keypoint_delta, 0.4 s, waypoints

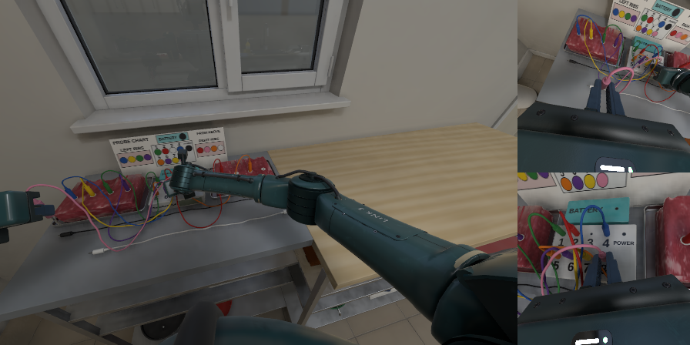R -254 454 483, -34 71 62, 87 0 49, 11. L -415 283 233, -22 72 66, 95 0 32, 11. Base. Head -14 39. Camera 514, 0 63 78, 100 0 0

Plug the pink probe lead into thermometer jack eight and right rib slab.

R501501501487502491513502505 L500500500489501497510501504 B500500501
